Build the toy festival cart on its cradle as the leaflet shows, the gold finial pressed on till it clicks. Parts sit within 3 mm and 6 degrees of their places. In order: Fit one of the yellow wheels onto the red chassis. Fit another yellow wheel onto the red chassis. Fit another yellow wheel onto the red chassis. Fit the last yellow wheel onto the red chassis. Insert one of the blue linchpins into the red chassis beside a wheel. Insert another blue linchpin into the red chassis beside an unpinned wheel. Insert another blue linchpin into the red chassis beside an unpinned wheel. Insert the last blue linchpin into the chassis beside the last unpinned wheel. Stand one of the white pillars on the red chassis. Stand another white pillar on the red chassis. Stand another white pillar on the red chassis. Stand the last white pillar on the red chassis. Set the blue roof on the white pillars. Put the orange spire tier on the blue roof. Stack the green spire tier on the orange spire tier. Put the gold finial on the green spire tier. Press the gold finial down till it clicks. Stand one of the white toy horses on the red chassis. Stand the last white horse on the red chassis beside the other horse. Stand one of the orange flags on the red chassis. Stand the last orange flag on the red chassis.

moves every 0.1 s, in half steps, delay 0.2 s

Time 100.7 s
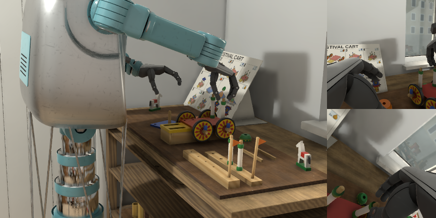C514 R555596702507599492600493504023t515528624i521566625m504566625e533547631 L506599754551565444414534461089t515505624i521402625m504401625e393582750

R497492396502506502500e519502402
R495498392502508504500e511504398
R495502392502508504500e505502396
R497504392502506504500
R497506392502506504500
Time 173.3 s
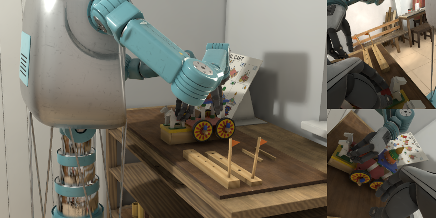C514 R545599659512599503509496600023t515528624i521566625m504566625e519560565 L515612689466592481458503591011t515467625i521441626m504440625e458579746

Lt500501500i500498500m500498500
Lt500501500i500498500m500497500
Lt501502500i500497500m500497500
Lt501505499i500494499m500496499
Lt500504499m500497499
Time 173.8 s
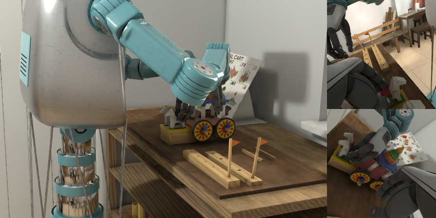C514 R545599659512599503509496600023t515528624i521566625m504566625e519560565 L515613689466592481458503591016t515469625i521439626m504438626e458579746

Lt500502500i500497500m500498500
Li500499500
L500490500t500499500
L500474500
L500456500
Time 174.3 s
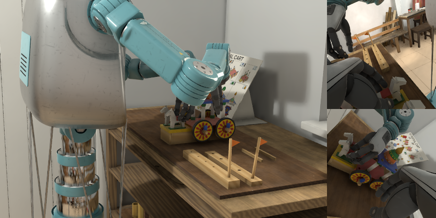C514 R545599659512599503509496600023t515528624i521566625m504566625e519560565 L515613689466592481458503591024t515473625i521434626m504434625e458579746

L500444500
L496442514t500506500i500495500m500494500
L488444538t500511500i500489500m500489500
L479456562t500513500i500488500m500488500
L473476582
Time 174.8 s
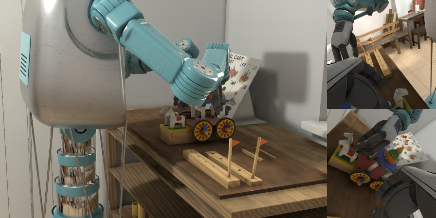C514 R545599659512599503509496600023t515528624i521566625m504566625e519560565 L514600691466592481458503591028t515475624i521431625m504431625e460577749

L469490592m500496500
L469498596
L469500596
L469502596
L467506596
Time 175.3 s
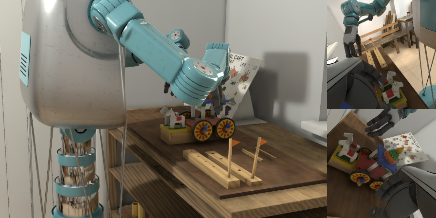C514 R545599659512599503509496600023t515528624i521566625m504566625e519560565 L508595711467592481458503590049t515486624i521421625m504421625e451573761

L469508596
L469510594
L471512590
L475512576
L482512558
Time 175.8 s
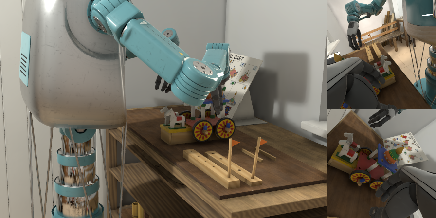C514 R545599659512599503509496600023t515528624i521566625m504566625e519560565 L498597738466592481457503590050t515486624i521421625m504421625e439568771

L488508538
hold
hold
L500500500
hold
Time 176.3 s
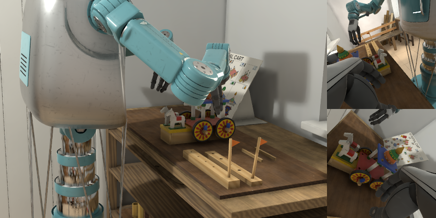C514 R545599659512599503509496600023t515528624i521566625m504566625e519560565 L495599749466592481458503591050t515486624i521421625m504421625e435566775

R500496500 L500496500
R500484500e496486500 L500484500e502488496
R500468500e492470500 L500468500e502470492
R500452500e492458502 L500454500e502456492
R498444500e494456502 L500446498e502452494
R500446500e496456502 L500444498e502454496
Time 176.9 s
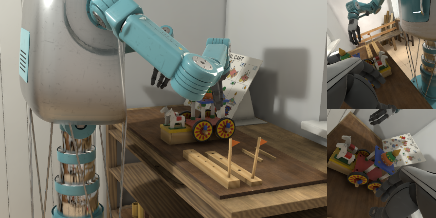C514 R545594659512599503509496600023t515528624i521566625m504566625e518557566 L495594749466592481458503591050t515486624i521421625m504421625e435563774

R500454500e494458500 L500452500e502458494
R500458500e494460502 L500458500e500458494
R500460500e494460502 L500462500e500458494
R500460500e494460502 L500460500e502458494
R500462500e494460502 L500462500e502460492
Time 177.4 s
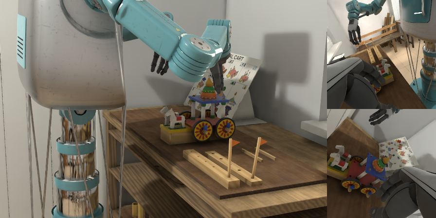C514 R545580659512599503509496600023t515528624i521566625m504566625e517545566 L495580749466592481458503591050t515486624i521421625m504421625e435550773

R502472500e492464502 L500470500e502462490
R500486500e492480502 Le500478492
R500498500e496494500
hold
hold
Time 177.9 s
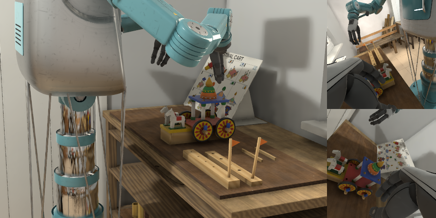C514 R545573659512599503509496600023t515528624i521566625m504566625e515536567 L495573749466592481458503591050t515486624i521421625m504421625e435541771

hold
hold
Rt500497501i500504501m500498499
Rt500486502i499516502m500487490
Rt500472502i496529501m501479472
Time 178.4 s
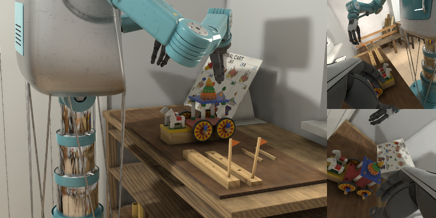C514 R545573659512599503509496600023t515528624i521566625m504566625e515536567 L495574749466592481458503591050t515486624i521421625m504421625e435541771

Rt500466499i495532498m502481459
Rt500472497i495524496m502490465
Rm501499479
Rm500500491
Rm500500495
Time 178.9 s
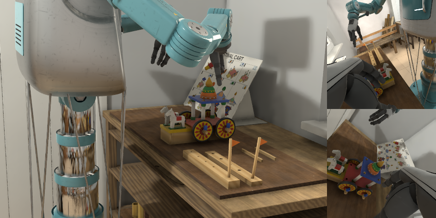C514 R545573659512599503509496600066t515492624i516603625m506543581e515536567 L495574749466592481458503591050t515486624i521421625m504421625e435541771

Rt500501500i500498500m500500497
R502502496502506502500t500507501i500493501 L500506500
R504504488504516502500t500512501i500488501 L500516502e500496504
R506504478504524502500t500515501i500485501 L500516502
R510506472506532502500t500513500i500486500
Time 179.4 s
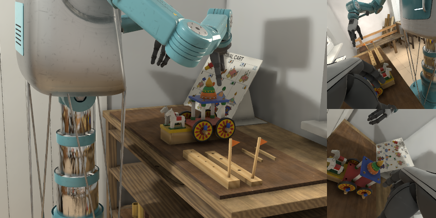C514 R545574658512599503512495599065t515492624i515600625m506544574e515536566 L495574749466592481458503591050t515486624i521421625m504421625e435541771

R512508470506536502500t500513500i500487500
R512510468508536502500t500514500i500488500
R512510468506536504500t500514500i500488500
R512508468506538504500t500511500i500488500
R512508468506538502500t500509500i500488500
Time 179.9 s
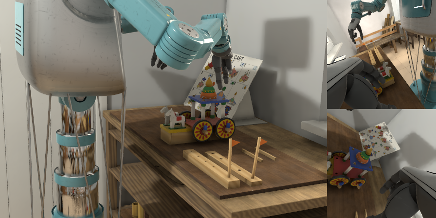C514 R548575652511599505538491592036t515511624i515581625m506544574e509537560 L495576750466592481458503591050t515486624i521421625m504421625e435541771

R510510468508536502500t500508500i500490500
R510510468508536502500t500509500i500495500
R512508466506538502500t501500500
R512508468506538504500t501505498i501492498m500500499
R512510468506536504500t500503500i500499500m500500501
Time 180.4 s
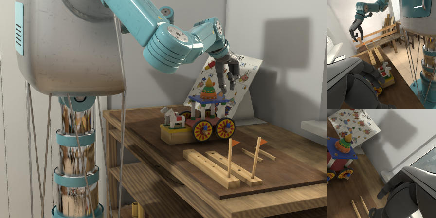C514 R551578642510599509569487571012t515527624i515565625m506544574e502538554 L495576750466592481458503591050t515486624i521421625m504421625e435541771

R512510468506536504500t500505499i500497499m499500500
R512510468506538502500t500509498i501493498m500500497
R510510468506538502500t500500501i500502501m500501500
R510508468506536502500t500502500i500498500m501500500
R512508468506536502500t500496502i499506502m500500502
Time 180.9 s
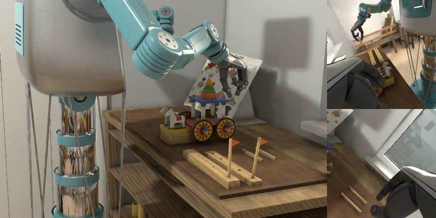C514 R555581634510599511590486542002t516534623i516558624m506544572e496541552 L495576750466592481458503591050t515486624i521421625m504421625e435541771

R512510468506538504500
R512510468506538504500
R510508468506536502500t500499500
R510508468506536502500
R510510468506538504500
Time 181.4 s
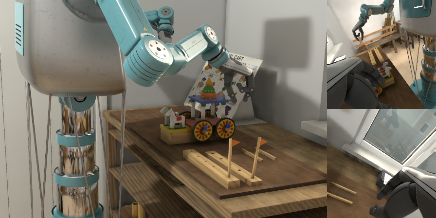C514 R558583626511598514599487509008t515530625i516563626m506544574e491546553 L495576750466592481458503591050t515486624i521421625m504421625e435541771

R512510468506538504500
R512510468506538504500
R512508468504536502500e496514514
R510508468506536502500e498512514
R510510468506538504500
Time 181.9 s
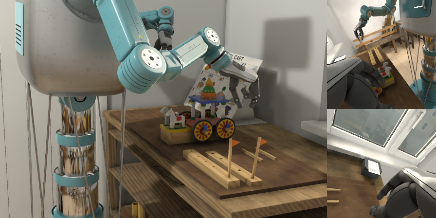C514 R561585617513598516596491474008t515530625i516563626m506544574e487551557 L495576750466592481458503591050t515486624i521421625m504421625e435541771

R510510468506538504500
R512508470506536502500
R512508468506536502500
R512510468506538504500
R512510468506538504500
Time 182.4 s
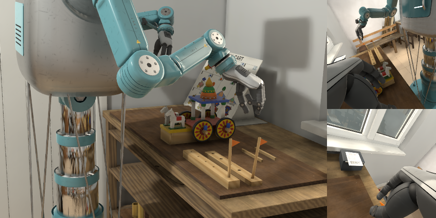C514 R564587609516597517584496446008t515530625i516563626m506544574e486555562 L495576750466592481458503591050t515486624i521421625m504421625e435541771

R510508470506536504500
R510508470506536504500
R512508468506536502500e510506520
R510508470506536502500e512504518
R508508476504530502500
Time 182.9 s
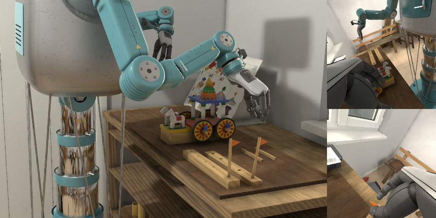C514 R567590600518597517558504419008t515530625i516563626m506544574e486559568 L495576750466592481458503591050t515486624i521421625m504421625e435541771

R506506482502522502500
R504502490502512502500
R502500496
hold
R500500500
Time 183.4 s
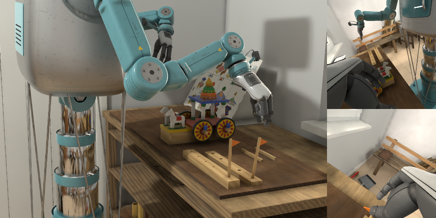C514 R569591595520596517540508409008t515530625i516563626m506544574e489560572 L495576750466592481458503591050t515486624i521421625m504421625e435541771

R500502500
R500510500498506500500
R502522500498514500500
R502536500498514500500
R502548500498510500500t500502500i500497500
R500552500t500506500i501494500
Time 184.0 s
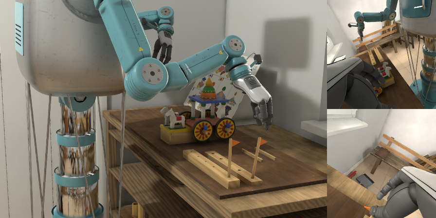C514 R569594595521597515535507406008t515530625i516563626m506544574e489560574 L495576750466592481458503591050t515486624i521421625m504421625e435541771

R500548500i501494500
R500530500t500505500i501493500
R500512500t499505500i500494500
Rt499505500i500494499
Rt499505500
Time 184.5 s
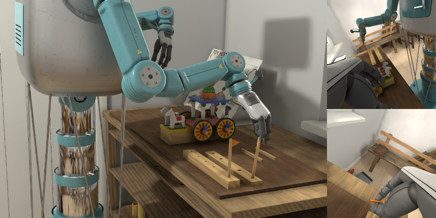C514 R569605595521597513532506405000t516535625i516557626m506544574e487563577 L495576750466592481458503591050t515486624i521421625m504421625e435541771

Rt500502499
Rt501505498i501494498m500500499
Rt502508497i502490497m500500497
Rt501511496i502488496
Rm500500497
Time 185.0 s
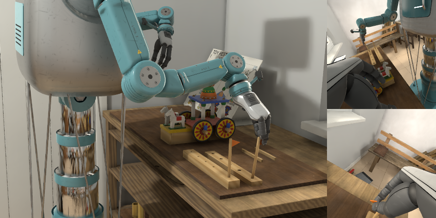C514 R569605595521597513532506405000t515539624i516552626m506544574e487563577 L495576750466592481458503591050t515486624i521421625m504421625e435541771

Rt501511496m500500497
Rm500500497
Rm500500497
R500498500
R502486500m500500497
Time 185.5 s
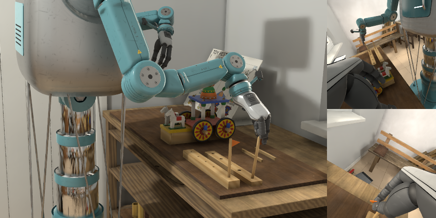C514 R569605595521597513532506405000t515540624i517551626m506544569e487563577 L495576750466592481458503591050t515486624i521421625m504421625e435541771

R504472498
R504460498e514490490
R504454502t502510497m500500497
R492454526500490500500
R478456556502476498500
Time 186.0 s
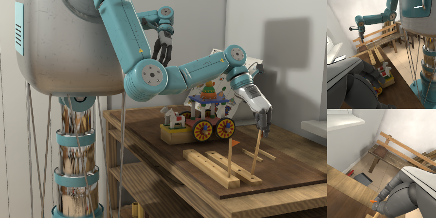C514 R570599595522597513532506405000t515540624i517551626m506544565e488562576 L495576750466592481458503591050t515486624i521421625m504421625e435541771

R467456578502468498500 L500500500
R463454586502464498500
R461454590504462498500e504502506
R461456592504462496500e508500510
R461462592504462496500e510502518
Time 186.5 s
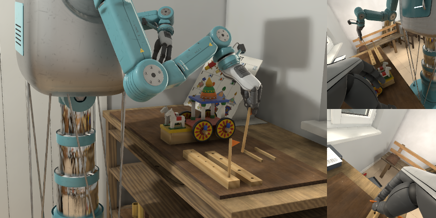C514 R563586612519596520554506416000t515539624i517551626m506544563e488562577 L495576750466592481458503591050t515486624i521421625m504421625e435541771

R461470596504462498500e510504526
R459478598504462498500e508506530 L500500500
R459484598504462498500e508506534
R457494600504462498500e506508536
R459498600504462496500e504508538
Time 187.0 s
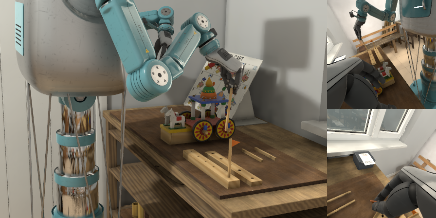C514 R552578638514595528580506440000t515539624i517551626m506544563e491563582 L495576750466592481458503591050t515486624i521421625m504421625e435541771

R459500600504462496500e504506540
R457500600504464498500e506504542
R457504600504462498500
R459506600504462498500
R459510600504462498500
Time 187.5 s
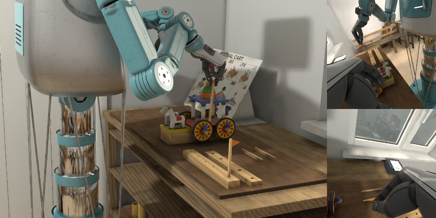C514 R541577662507594533594505467000t515539624i517551626m506544563e492564592 L495576749466592481458503591050t515486624i521421625m504421625e435541771

R459512600504462496500
R457516600504462496500e506496542
R459518600504464498500e508494542
R461522596504464498500e506494544
R461522594504464498500e504494544
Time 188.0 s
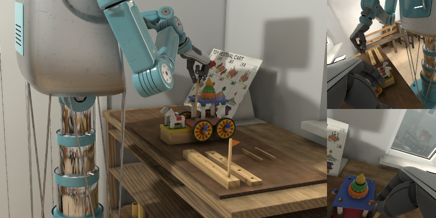C514 R530580689497593537600502502000t515539624i517551626m506544563e493565604 L495576749466592481458503591050t515486624i521421625m504421625e435541771

R469524574504472498500e502494534
R482526548504482498500
R492520522502490500500
hold
hold
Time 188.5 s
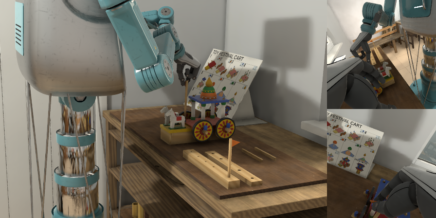C514 R521587710489592537596500529000t515539624i517551626m506544563e493563615 L495576750466592481458503591050t515486624i521421625m504421625e435541771

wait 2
R500500500t503511496m500501500
R500504500502502498500
R500506500504504498500
R500508500
R500508500
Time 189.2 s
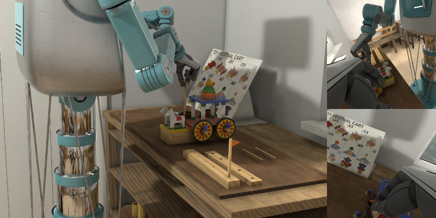C514 R521588711489592537596500529000t515540624i517551626m506545563e493563615 L495576749466592481458503591050t515486624i521421625m504421625e435541771

R500508500
R500506500
R500506500
R500506500
R500506500
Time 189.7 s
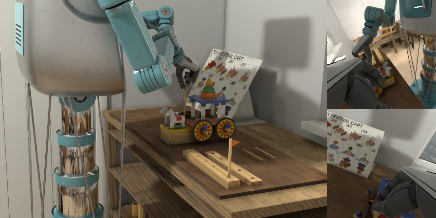C514 R521589711490592539596499528000t515540624i517551626m506545563e492564614 L495576749466592481458503591050t515486624i521421625m504421625e435541771

R500506500
R500506504498500498500
R498506508496500498500
R498506508494500498500
R498508504
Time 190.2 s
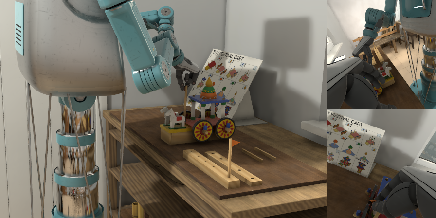C514 R521591711490592539596499528000t515540624i517551626m506545563e492564614 L495576749466592481458503591050t515486624i521421625m504421625e435541771

R498508502
hold
hold
Rt502509497i502491497
Rt501504499i501496499
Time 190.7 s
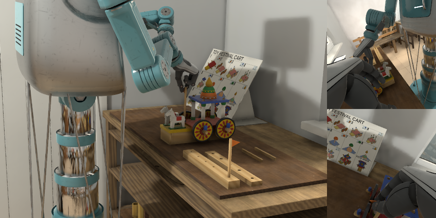C514 R520593712491593536596498528000t515540624i517551626m506545563e491564616 L495576749466592481458503591050t515486624i521421625m504421625e435541771

Rt500499500i499500500
Ri499501500
Rt500498500i499502500
Ri500503500
Rt500497499i499506500
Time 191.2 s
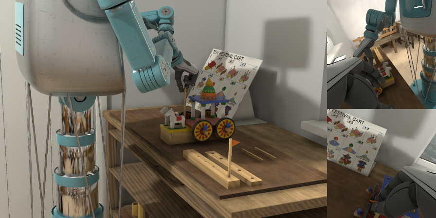C514 R520593712491593536596498528000t515538625i516552626m506545563e491564616 L495576749466592481458503591050t515486624i521421625m504421625e435541771

Rt500494499i498513499m500499505
Rt500493499i498515498m500498507
Rt500497500i499508498m500498508
Rt500500501i499502500m500501504
R500484500t500502501i500498501m500501503
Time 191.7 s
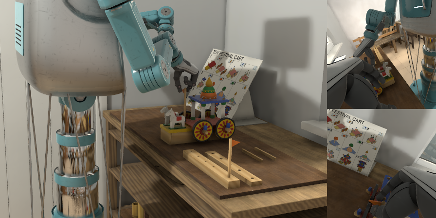C514 R520593712491593536596498528007t515531624i515562624m506543569e491564616 L495576749466592481458503591050t515486624i521421625m504421625e435541771

R500462498t500500501i500502500m500501503
R506452476500490500500t500499500i500501500
R516462444498478498500e541490440
R525476416496468496500
R525488404496464496500
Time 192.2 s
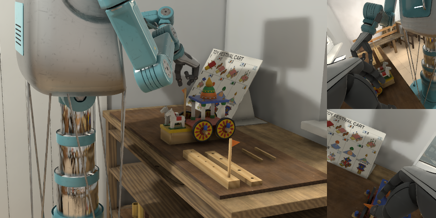C514 R521586708489593535594498533008t515531625i515564625m506544574e493563615 L495576750466592481458503591050t515486624i521421625m504421625e435541771

R525494400496462496500
R525498400496462498500
R527500400498462498500
R527500398498462496500
R527500398496462496500
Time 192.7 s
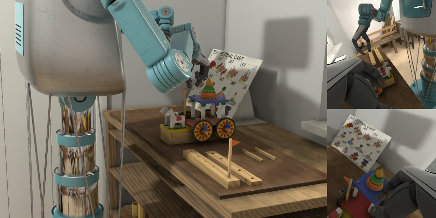C514 R527583683483595527579496562009t515530624i515564625m506544574e504557587 L495576749466592481458503591050t515486624i521421625m504421625e435541771

R527500400496462498500
R527500400496462498500
R527500398496462496500
R525500398496464496500
R525500400496464498500
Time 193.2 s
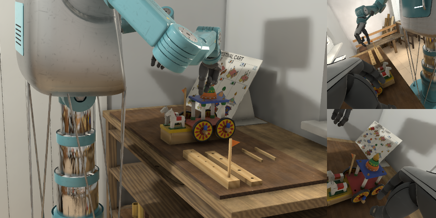C514 R533583658479596519555496583009t515530624i515564625m506544574e508539560 L495576749466592481458503591050t515486624i521421625m504421625e435541771

R525502402496462498500
R525504402496462496500
R525510400496462496500
R523512400496460498500
R523516402496460498500
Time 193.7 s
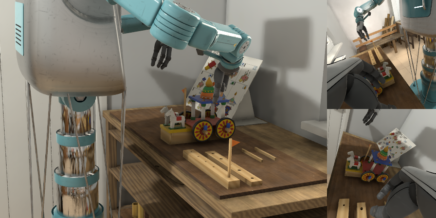C514 R541584629479597507521498598009t515530624i515564625m506544574e506524547 L495576749466592481458503591050t515486624i521421625m504421625e435541771

R523520402496462496500
R523520404496462496500
R521520406496464496500
R519518422496470496500
R515514440496476498500
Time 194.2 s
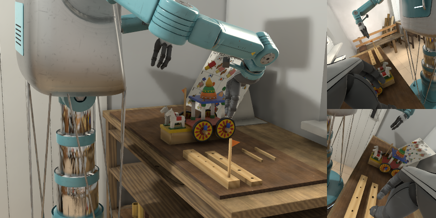C514 R547588602481598498487500599009t515530624i515564625m506544574e505521545 L495576749466592481458503591050t515486624i521421625m504421625e435541771

R508508466496484498500
R504504486
R500502498
hold
hold
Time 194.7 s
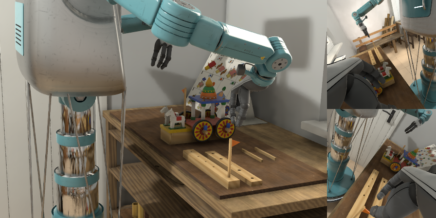C514 R550591591484598493472502596009t515530624i515564625m506544574e506522547 L495576749466592481458503591050t515486624i521421625m504421625e435541771

R500514500
R500530500500498500500
R500544500
R500548500t500502500e506518514
R500546500t500506500i500496500
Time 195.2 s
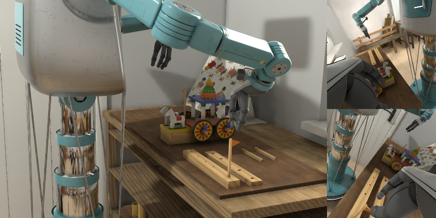C514 R550595591484598493472502596009t515530624i515564625m506544574e506524548 L495576749466592481458503591050t515486624i521421625m504421625e435541771

R500540500
R500526500t500505500i500496500
R500512500t500505500i500495500
Rt500505500
Rt500505500i500495500
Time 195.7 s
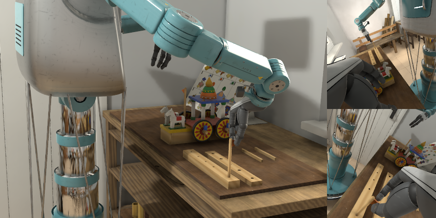C514 R550605591484598493472502596001t515536625i516560625m506544574e508529551 L495576749466592481458503591050t515486624i521421625m504421625e435541771

Rt500505500i501495500
Ri501495500
Rt500503499i500498499
Rt501507497i501494497m500500499
Rt501511496i501491496m500500497
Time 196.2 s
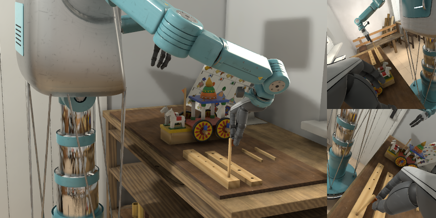C514 R550605591484598493472502596000t515541625i516555626m506544574e508529552 L495576749466592481458503591050t515486624i521421625m504421625e435541771

Rt501511496i502490496
Rm500500497
Rm500500497
Rm500500497
R500488500m500500497
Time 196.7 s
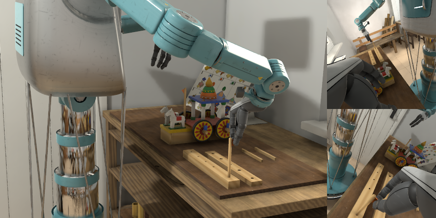C514 R550605591484598493472502596000t515542624i516554625m506544571e508529552 L495576749466592481458503591050t515486624i521421625m504421625e435541771

R500474500
R500460502m500500497
R498452504
R490454520502510500500
R478462544502522498500m500500497
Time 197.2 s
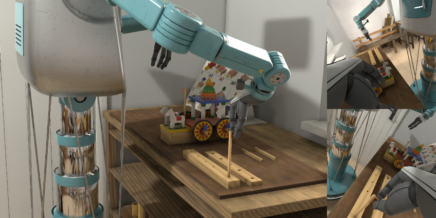C514 R550599591484598493471503596000t515543624i517554625m507544566e507526550 L495576749466592481458503591050t515486624i521421625m504421625e435541771

R465464562500532498500
R461462570500536498500
R461464574502538500500
R463466576504538500500
R465470576502538498500
